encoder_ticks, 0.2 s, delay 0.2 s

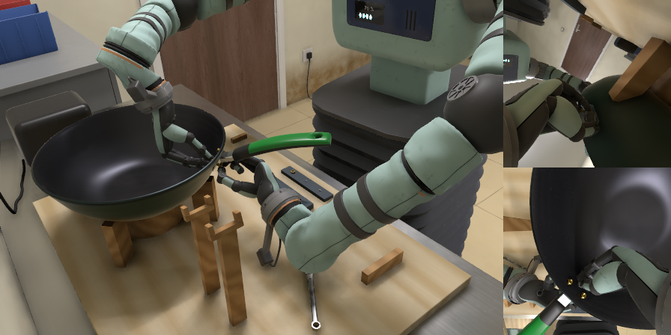R joints 74 38 -61 74 134 -103 132, 498 -48 1006, -51 72 -46, 30 -36 -88, 0, tips 12 38 103, 18 44 105, 4 44 105. L joints 76 31 -113 69 -99 -90 137, 484 -33 995, 53 -78 34, 84 52 -12, 0, tips 14 -29 91, 15 -47 92, 6 -37 62. Torso joints 301. Base. Camera 831 484 1397, -52 -65 -56, -75 66 -7
2888,2485,1356,2885,3570,877,3550,0,12,38,103,18,44,105,4,44,105,2907,2403,760,2837,918,1028,3605,0,14,-29,91,15,-47,92,6,-37,62,301,0,0,2048

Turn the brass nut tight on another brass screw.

2886,2483,1354,2888,3566,880,3551,0,13,41,102,17,41,104,4,43,105,2936,2419,729,2888,933,1088,3459,0,15,-31,89,17,-43,90,6,-37,59,301,0,0,2048
